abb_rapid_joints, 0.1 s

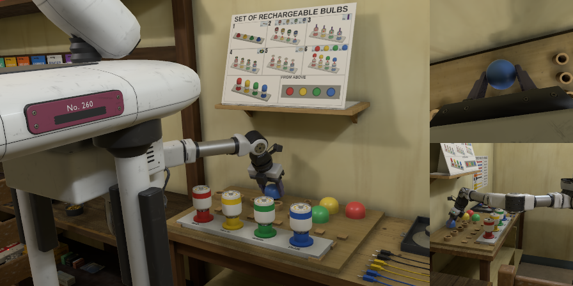R joints -46 91 92 80 105 65 -37, 939 67 848, 47 0 -88, 0 -100 0, 58. Torso joints 572. Base. Camera -325 -634 1378, 78 58 -23, 58 -81 -6
MoveAbsJ [-46.2,91.0,92.2,79.7,105.2,65.2,-37.3], vmax, fine, tool0;
g_MoveTo 57.6;
Set_torso [572.4];
Set_base [0.0,0.0,0.0];

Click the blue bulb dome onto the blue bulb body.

MoveAbsJ [-48.0,93.7,90.5,86.5,104.6,68.5,-41.9], vmax, fine, tool0;
g_MoveTo 49.7;
Set_base [0.0,0.1,0.0];
